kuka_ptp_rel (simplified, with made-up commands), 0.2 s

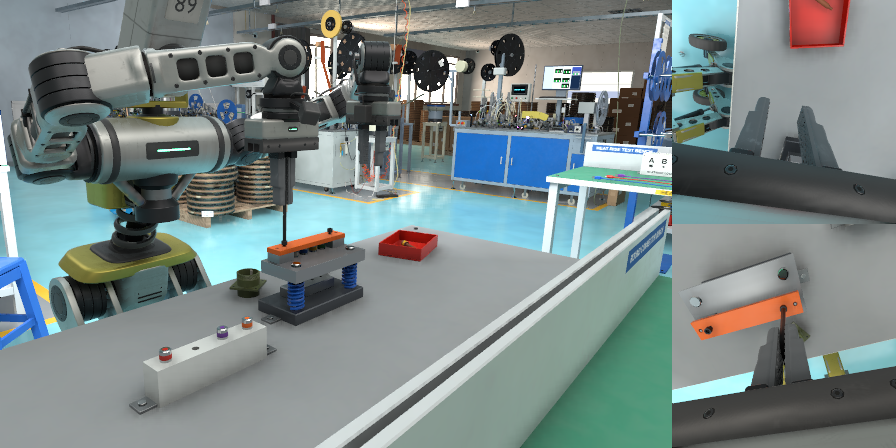R joints 112 14 -90 79 -70 99 -110, 452 -20 993, 0 0 -100, -6 -100 0, 5. L joints 133 64 -106 105 -66 107 -48, 375 310 1021, 0 0 -100, 100 -1 0, 30. Torso joints 286. Base. Camera 1032 -566 1143, -63 74 -24, 75 66 2

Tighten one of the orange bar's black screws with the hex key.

R: PTP_REL {A1 0.60, A2 -0.20, A3 -1.03, A4 -0.16, A5 0.71, A6 -0.75, A7 11.73}
R: GRIP(0.0)
